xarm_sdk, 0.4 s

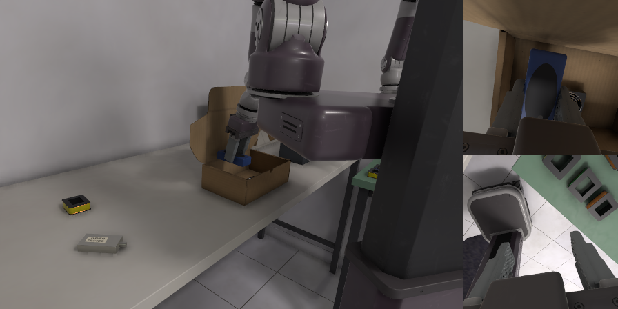R 336 -339 181, -16 0 -99, -1 -100 0, 72. L 353 176 111, 21 14 -97, 58 -82 1, 39. Base. Camera -445 430 379, 91 -28 -30, -27 -96 7
right.set_servo_cartesian([335.9, -339.0, 181.2, 179.9, 9.1, -0.6])
right.set_gripper_position(650)
left.set_servo_cartesian([353.1, 176.1, 110.9, 179.5, -14.9, 35.5])
left.set_gripper_position(354)
base.move(0.0, 0.0, 0.0)

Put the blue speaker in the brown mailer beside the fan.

right.set_servo_cartesian([336.8, -338.9, 180.9, 179.9, 9.2, -0.6])
left.set_servo_cartesian([354.7, 177.9, 30.7, 179.6, -15.1, 35.5])
left.set_gripper_position(265)
